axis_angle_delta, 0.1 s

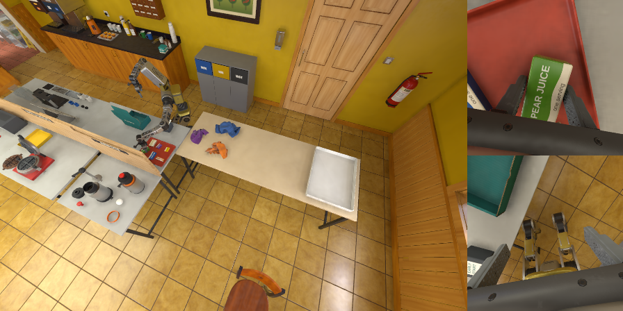R 336 -57 302, 0 0 -100, 0 -100 0, 110. L 432 572 21, 13 5 -99, 35 -94 0, 54. Base. Camera -258 1918 1733, -13 -49 -86, -96 28 -1

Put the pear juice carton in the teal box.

left position: 0.0 0.0 0.0; gripper: 5.1
